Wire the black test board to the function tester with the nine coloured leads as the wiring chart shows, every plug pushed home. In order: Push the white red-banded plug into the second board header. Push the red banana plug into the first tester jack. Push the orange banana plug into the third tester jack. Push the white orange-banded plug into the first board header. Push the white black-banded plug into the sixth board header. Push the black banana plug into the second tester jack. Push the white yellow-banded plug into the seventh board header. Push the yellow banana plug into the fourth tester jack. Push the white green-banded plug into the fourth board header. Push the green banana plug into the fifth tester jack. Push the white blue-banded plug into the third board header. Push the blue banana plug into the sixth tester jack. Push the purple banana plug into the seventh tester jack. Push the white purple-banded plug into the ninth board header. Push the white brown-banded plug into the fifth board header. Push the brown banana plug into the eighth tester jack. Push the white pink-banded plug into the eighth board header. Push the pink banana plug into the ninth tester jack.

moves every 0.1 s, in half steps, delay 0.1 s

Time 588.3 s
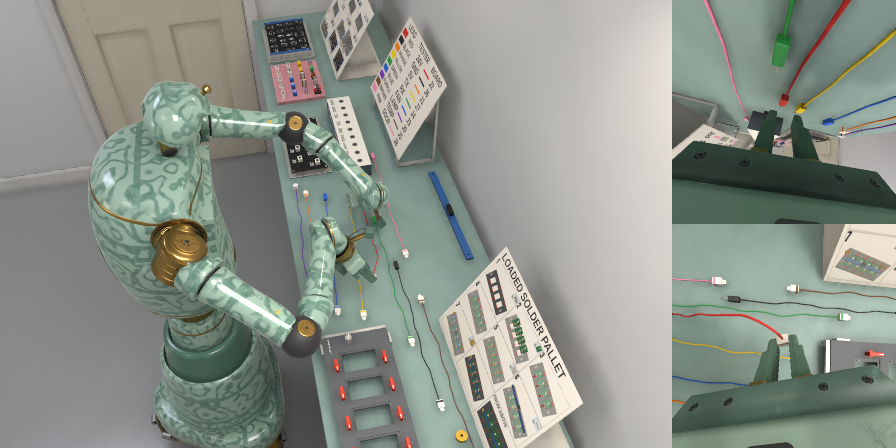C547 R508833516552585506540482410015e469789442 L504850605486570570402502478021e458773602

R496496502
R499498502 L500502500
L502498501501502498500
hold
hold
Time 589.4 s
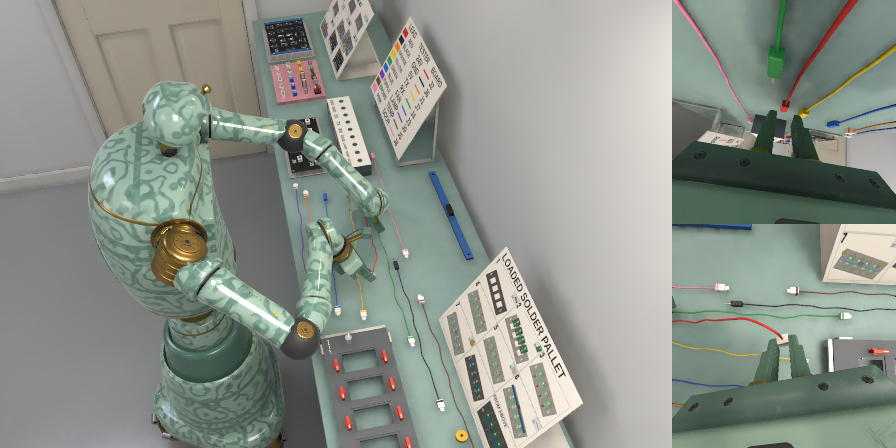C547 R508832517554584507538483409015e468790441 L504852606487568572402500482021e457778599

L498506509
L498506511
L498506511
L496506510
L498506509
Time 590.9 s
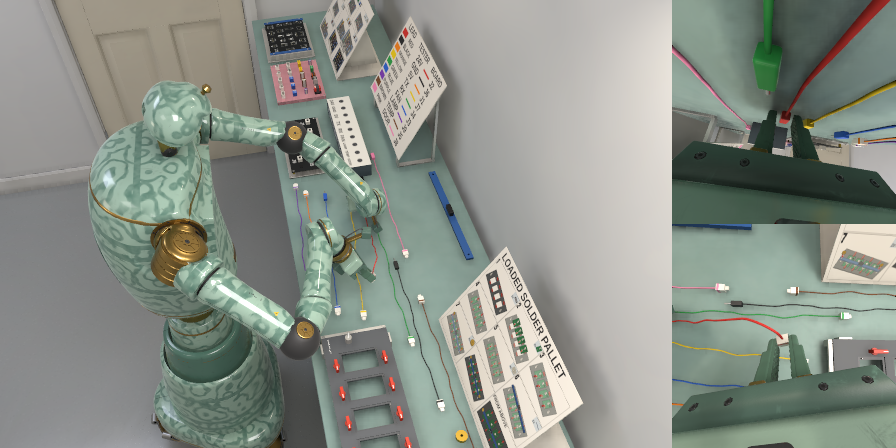C547 R508832517554584507538483409015e468790441 L504858612488568572401500483022e456781601

hold
hold
hold
hold
hold
L497498500
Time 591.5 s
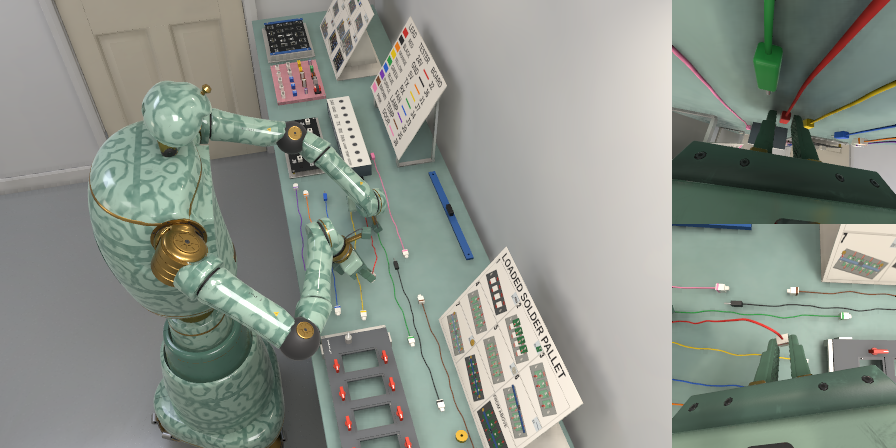C547 R508832517554584507538483409015e468790441 L504858612488568572401500483022e456781601

L497498500498500499478
L500498500
hold
hold
hold
hold
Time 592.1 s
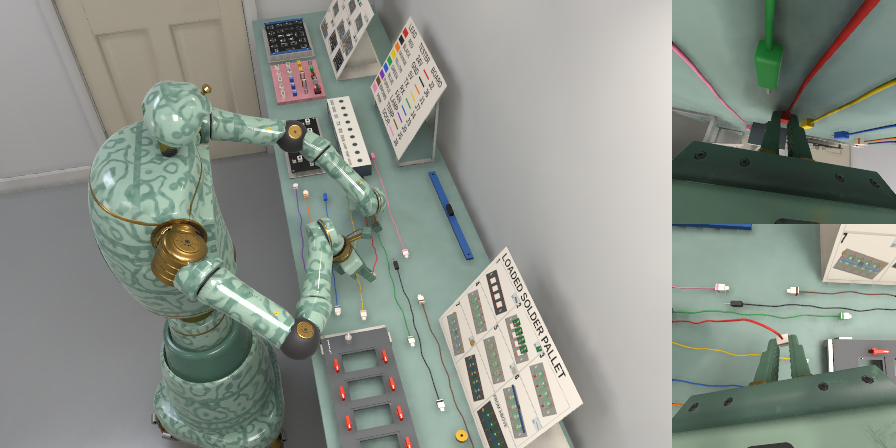C547 R508832517554584507538483409015e468790441 L504858612488569572401500483011e456781602

R499494502503502497500 L497490497498496496500
R499490504505504497500 L494478495495492490500
R499486507507506495500 L491466489488486484500
R499482510508508494500 L489458485483480477500
R499482510511508494500 L487458478478474470500
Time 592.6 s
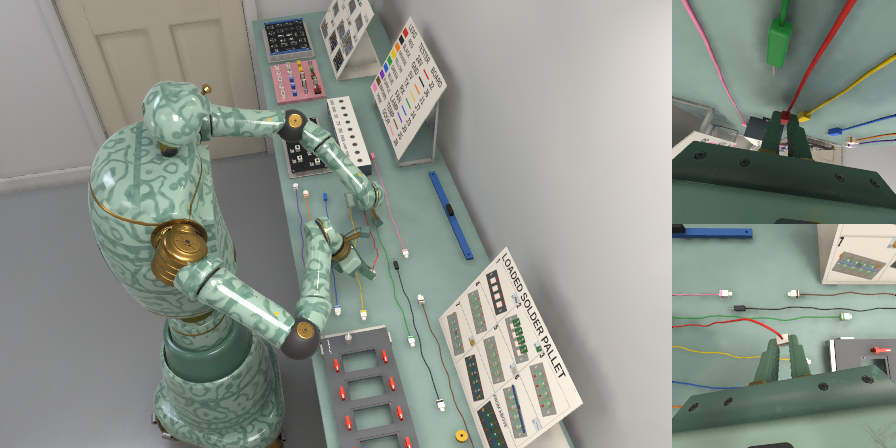C547 R508830518556582508535486407015e468790441 L502853611490573567403508476011e457775607

R499482507511508494500 L485462471475470468500
R499482507509508492500 L488466468474468466500
R499482507509510492500 L489466470475468465500e484462552
R499482510509510492500 L491466468473468463500
R498482509509508492500 L489466470473468463500
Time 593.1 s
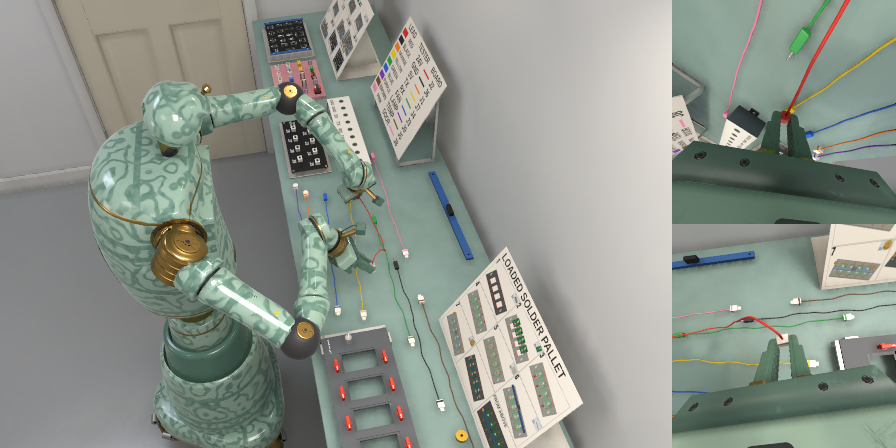C547 R508826520562578511526493404015e468790442 L499844603499588548419527448011e454762621

R499482507509508492500 L491464468475468465500
R499484507510508495500 L491464468475470465500
R499486507508506497500 L491464468475470465500
R498490506507504495500 L491464471473470463500
R500494503 L491462471473470463500
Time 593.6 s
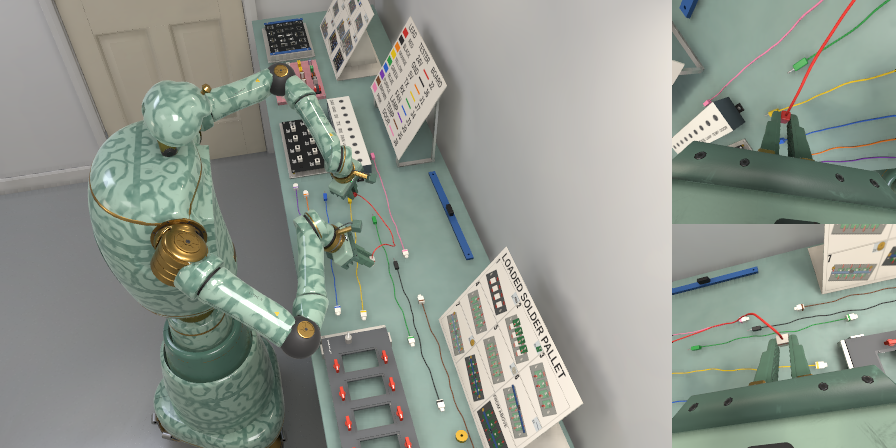C547 R508822522566574513520499402015e468791443 L497835595518594530448534422011e449754633

L492462469474470466500
R500498500 L494462471474470466500
L494466473476472466500
L493470478480476472500
L493476483484480478500
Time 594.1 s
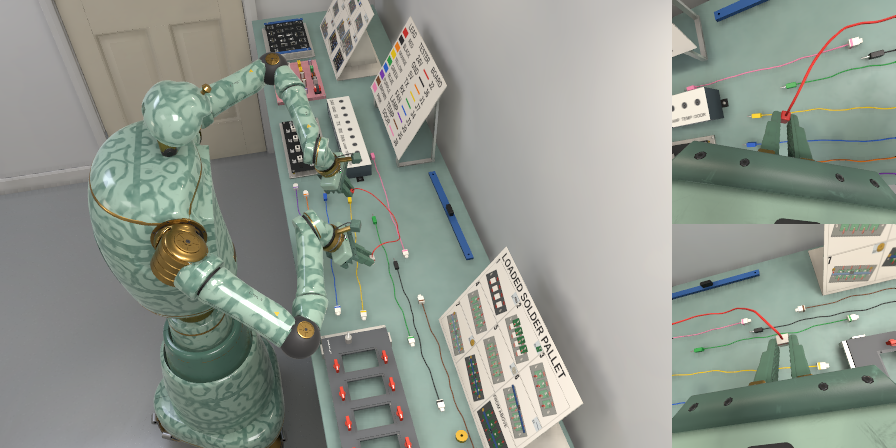C547 R508822522567573513519500402015e468792443 L495826588540590517481526405011e443750640

L496484489491488486500
L498490493494494492500
hold
L500498500498498499500
hold
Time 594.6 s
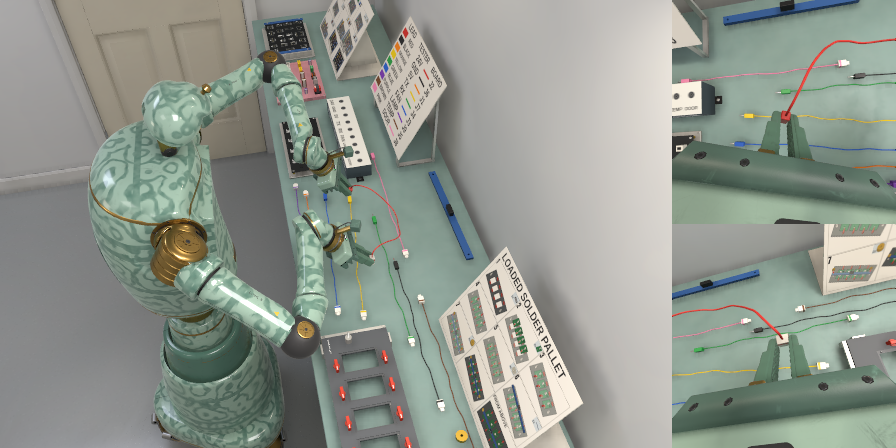C547 R508822522567573513519500402015e468792443 L495822586547587514491521403011e442749642

hold
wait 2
B499503500
B498508500
B497513500
B495519500
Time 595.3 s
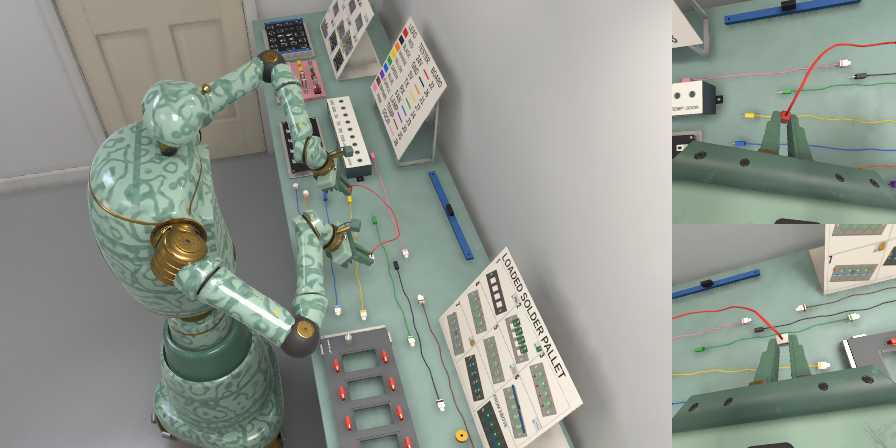C547 R508822523567573513519500402015e467792444 L494823587547587514492521403011e441749643

B493525500
B492531500
B491535500
B490539500
B489543500
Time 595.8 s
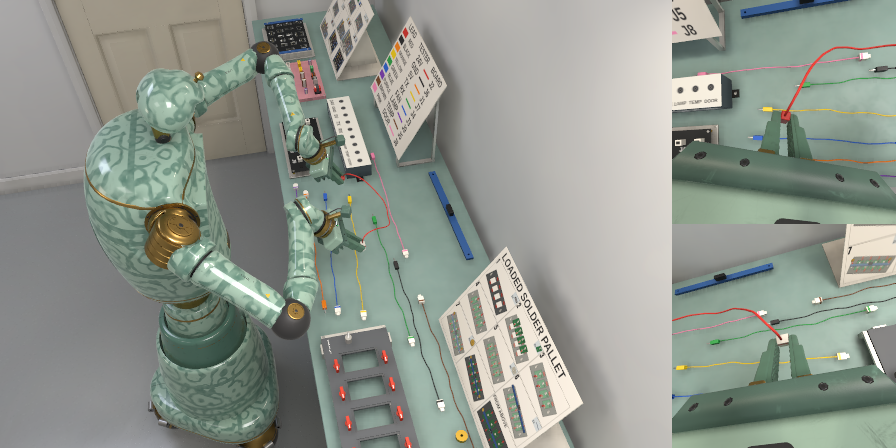C547 R502822536567573513519500402015e461792457 L488822600547587514492521402011e435749656

B488547500
B487551500
B486552500
B486555500
B486556499
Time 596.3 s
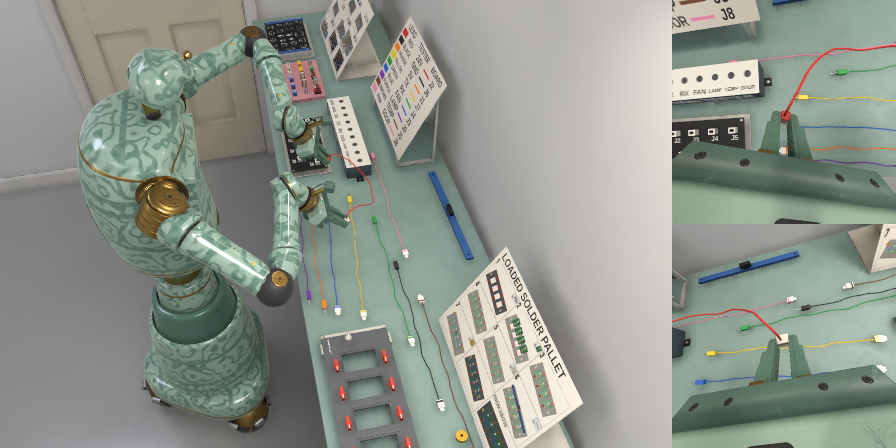C547 R491822560567573513519500402015e450792480 L477823623547587514492520402011e424749679

B485557500
B485557500
B486556500
B486554500
B486552500
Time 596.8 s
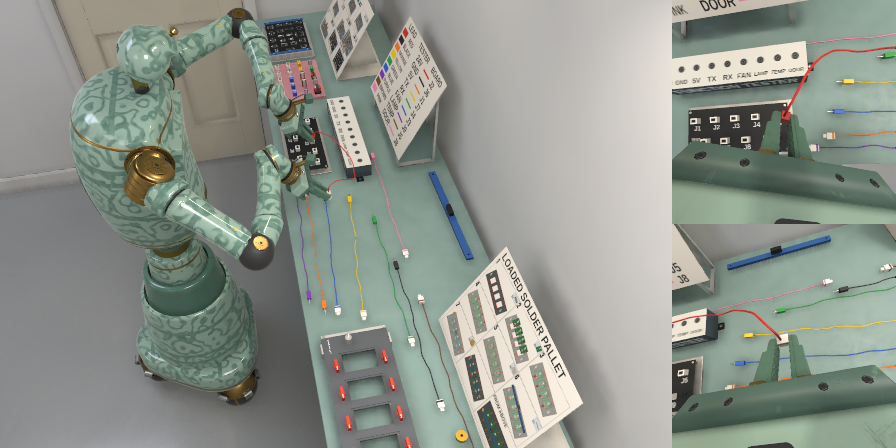C547 R478821587567573513519500402015e437792508 L464822651547587514491520402011e411749707

B487551500
B488548500
B489544500
B489541500
B491535500
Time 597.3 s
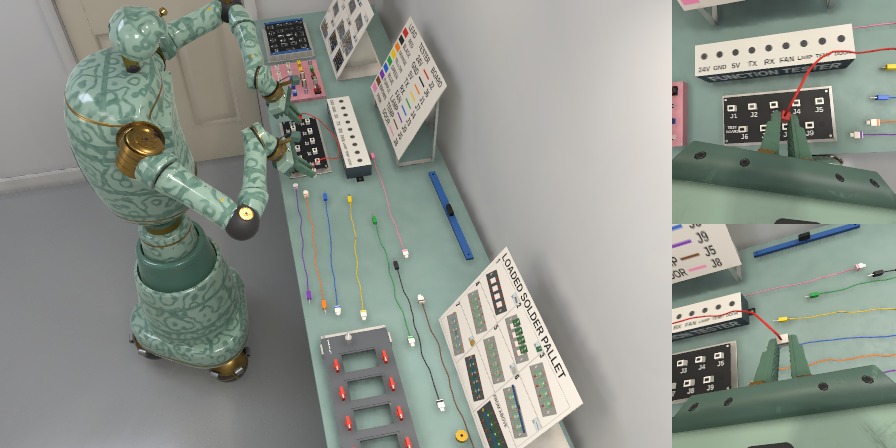C547 R467822611567573513519500402015e426792532 L453823675547587514491520402011e400749731

B492531500
B493526500
B495520500
B496514500
B498509500
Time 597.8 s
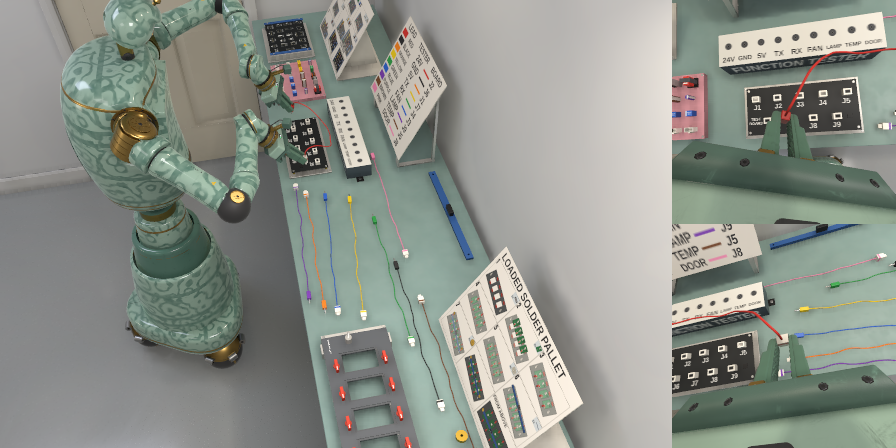C547 R460821626567573513519500402015e419792546 L446823690547587514492520402011e394749745

hold
hold
hold
hold
hold
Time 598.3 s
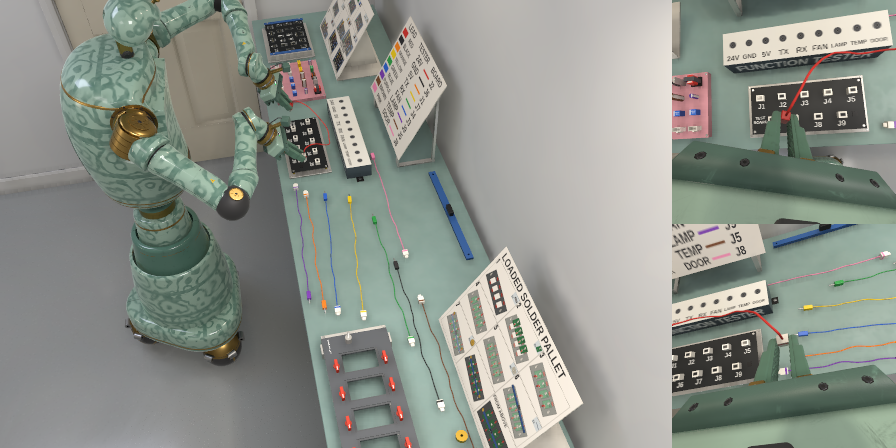C547 R459822627567573513519500402015e418792548 L445823691547587514491521402011e393749747

hold
hold
R500500516 L499498513498498499500
R500500537 L501498533497496495500
R497500567 L503498561494494492500
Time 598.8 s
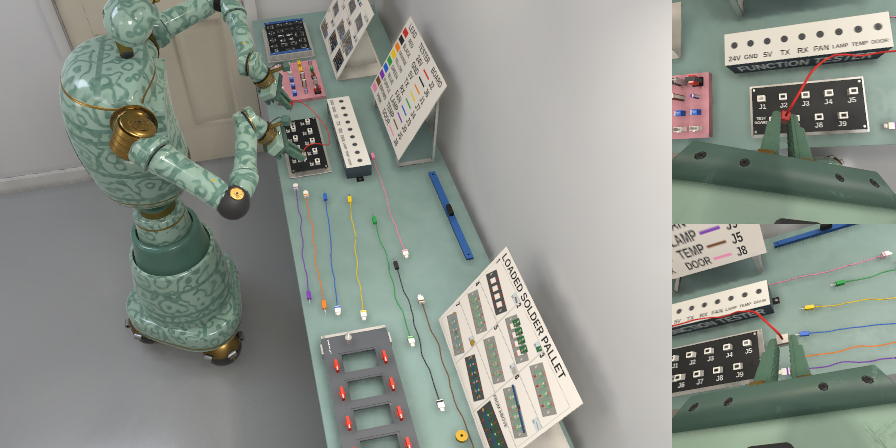C547 R459822629567573513519500402015e419792549 L446822693548587514493520402011e392749748

R496500592 L504496583494490489500
R497500609 L505494600491488486500
R498500615e517502614 L506494609490488484500
R498500615e510496613 L505496610490488484500
R499500616e502492613 L505496613492488485500
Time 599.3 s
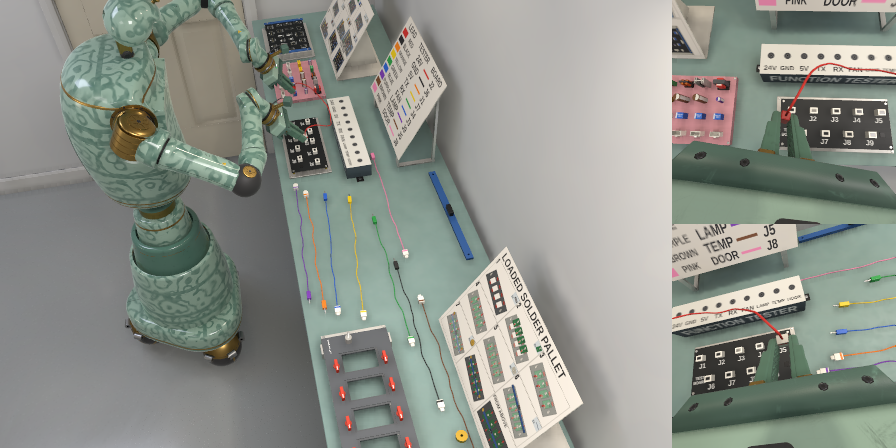C547 R459822655567573512519500402015e424795573 L447822717556582512503512401011e375754763

R498500615e495490612 L506494612492486485500
R496500616e488484611 L506494609490486484500
R498504618e479480612 L505496600491488486500
R498512612e472476605 L503494588492490488500
R498542591 L503494561495494490500
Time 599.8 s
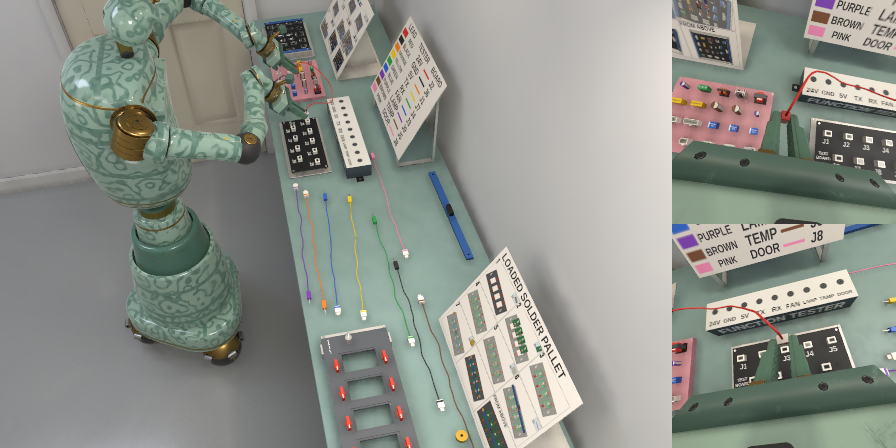C547 R458823685567573512518499402015e422791603 L449821744565575512516503401011e355758773

R499570565 L501496535497496495500
R500580537 L501498514
R500570518
R500552506
R500538500
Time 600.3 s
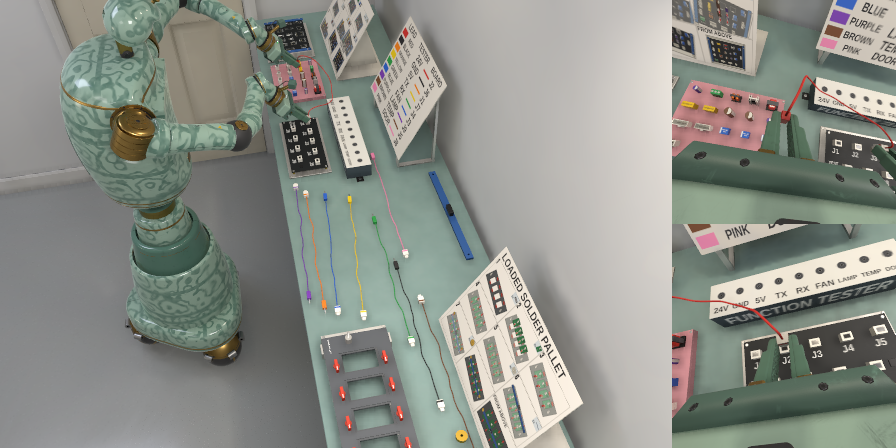C547 R458840698567573512519500402015e413792619 L450820751567573512518500402011e349758774

R500520497
R498508499
hold
hold
hold
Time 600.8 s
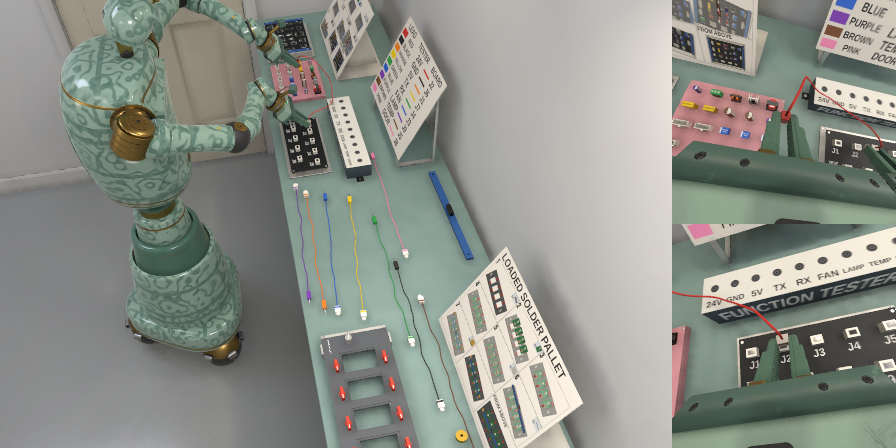C547 R458844698567573513519500402015e412794619 L450820751567573512518500402011e349758774

R499502502
R499506504
R498510506
R496510505
R497510503
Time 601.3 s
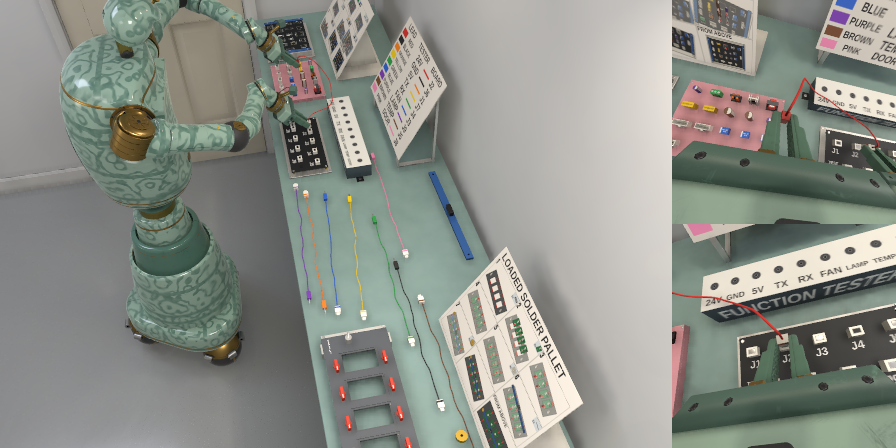C547 R458845699567573513519500402015e411794621 L450820751567573512518500402011e350758774

R499508502
R499508502
R500510500
R500510500
R498510499e500496503
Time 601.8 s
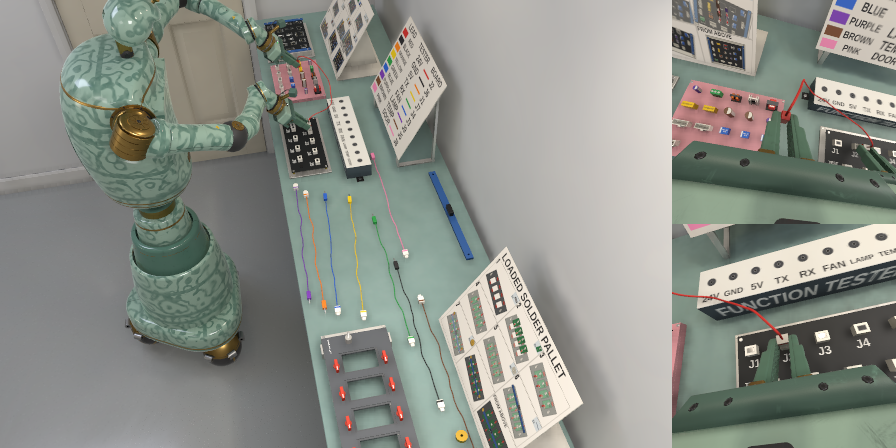C547 R458848700568573513519500402015e409795622 L450820751567573512518500402011e350758774

R498514499e500496503
R498518499
R498520499
R500522497
hold
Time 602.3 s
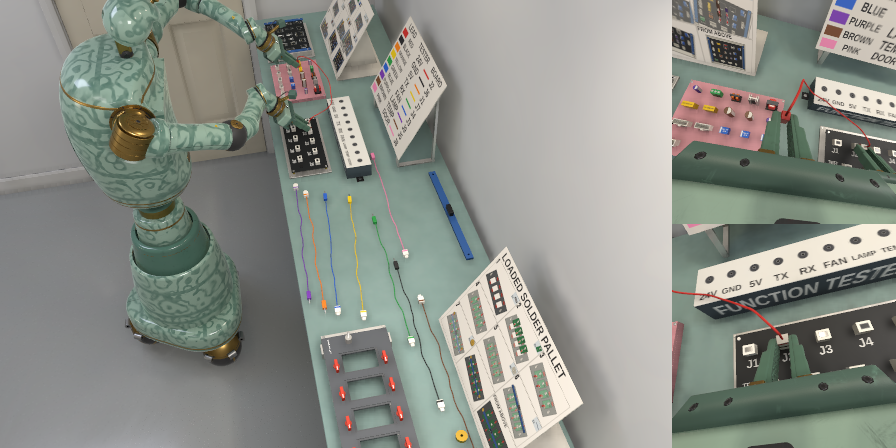C547 R458850700568572513519500402015e409794622 L450820751567573512518500402011e350758774

R498516499
hold
hold
R498506499
R500498497498500506510
R498496499499500504507
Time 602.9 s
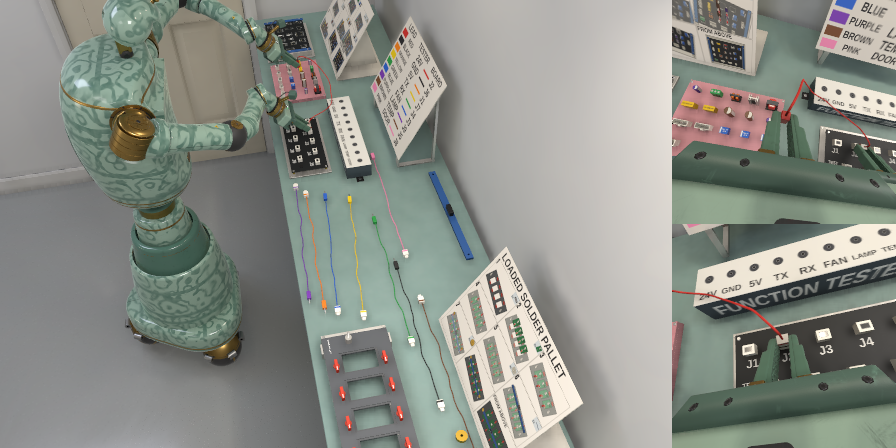C547 R458850700568572513519500402020e409795622 L450820751567573512518500402011e350758774

R498490499
R490480496
R483466495
R477446496
R477430496
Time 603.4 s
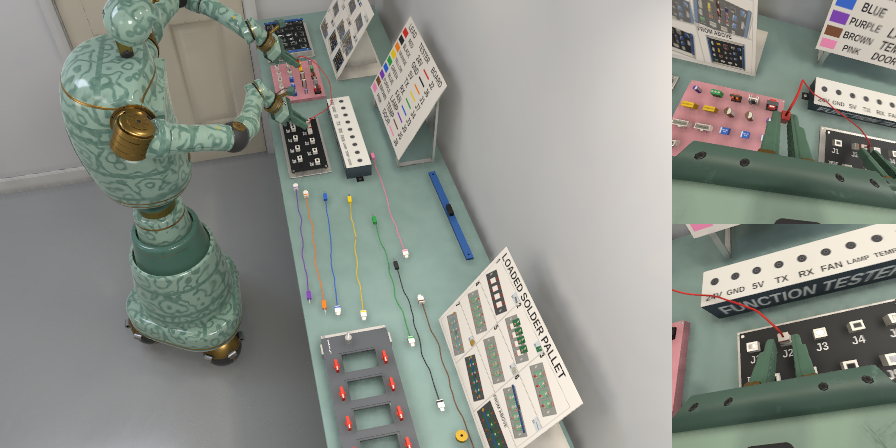C547 R455845699567573513519500402022e410794620 L450820751567573512518500402011e349758774

R481410491e521480489
R485402484499500502500e526474486
R494416455493496505500
R501440423488492508500
R509466399485490511500
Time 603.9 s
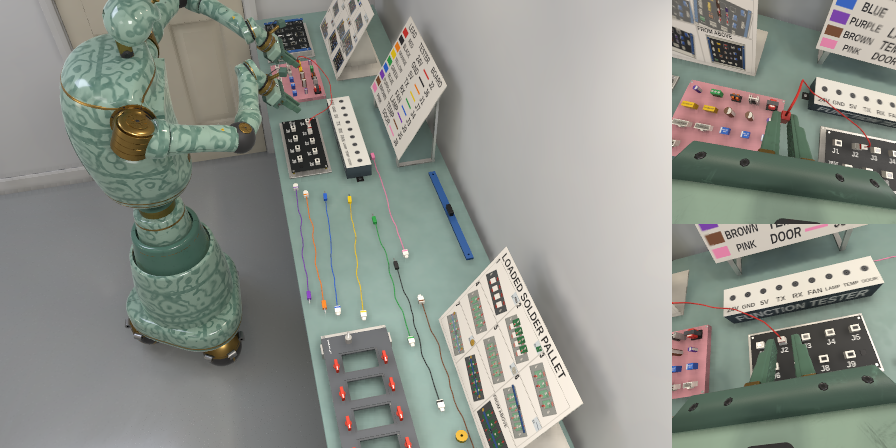C547 R452823693565575513522498402022e416791615 L450820751567573512518500402011e349758774

R513488391484488512500e531508410
R514498390482488511500e528502407
R514500390482488511500
R512500389482488511500
R512500386484488512500 L501498498
